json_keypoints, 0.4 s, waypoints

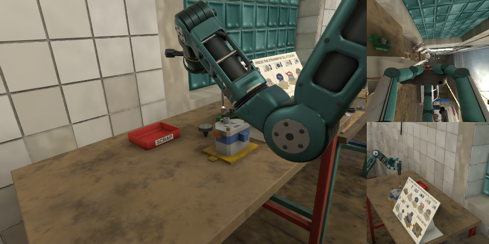R 540 -115 307, 46 -89 -5, -49 -29 82, 31, tips 0 -20 150, 18 10 150, -26 15 151. Base. Camera 31 353 346, 79 -51 -34, -56 -82 -8
{"arm": {"points": [485.5, -8.9, 312.1, 552.8, -108.0, 285.7, 527.8, -123.0, 327.4], "thumb": [0.0, -20.3, 150.0], "index": [18.0, 10.4, 149.9], "middle": [-26.0, 15.0, 150.7]}, "base": [0.0, 0.0, 0.000]}

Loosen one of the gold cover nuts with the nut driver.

{"arm": {"points": [523.1, -1.4, 314.9, 552.6, -116.7, 291.4, 532.5, -122.2, 320.4], "thumb": [-2.0, -8.3, 144.8], "index": [-13.2, 7.3, 134.6], "middle": [15.0, -4.0, 119.7]}}
